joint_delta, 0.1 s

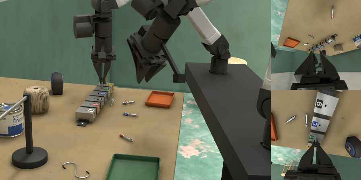R joints 18 42 72 69 100 111, 480 -150 59, -1 -18 -98, 100 -5 0, 7. L joints 29 -3 121 26 74 -21, 358 96 145, 36 -52 -77, 82 57 0, 24. Camera 419 1121 461, -4 -95 -32, -100 2 4

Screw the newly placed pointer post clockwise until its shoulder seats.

R500500500500500501515 L500500500500500500498
